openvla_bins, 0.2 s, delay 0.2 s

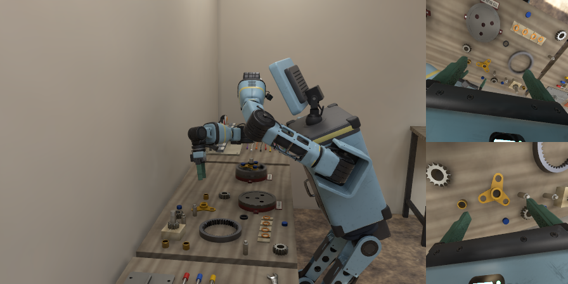R -52 167 2020, 11 99 -1, -11 0 -99, 110. L 168 -67 1874, 1 97 26, -1 26 -97, 110. Base. Camera 831, -1 -97 -26

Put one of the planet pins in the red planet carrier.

124 127 110 141 120 132 255 128 128 128 128 128 128 255 128 128 128
